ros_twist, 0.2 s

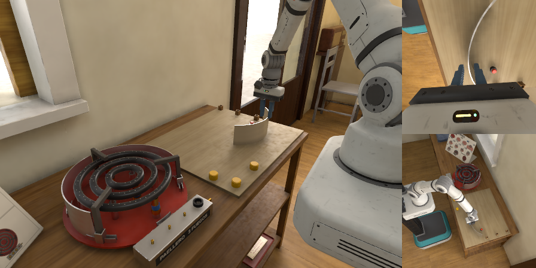R 451 -359 124, 0 0 -100, 100 -4 0, 24. Base. Camera 96 593 535, 52 -72 -46, -81 -59 0

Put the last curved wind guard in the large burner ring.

twist: {linear: {x: -0.004, y: 0.000, z: -0.091}, angular: {x: 0.00, y: 0.00, z: 0.00}}
gripper: {position: 0.024}
cmd_vel: {linear: {x: 0.000, y: 0.000}, angular: {z: 0.00}}
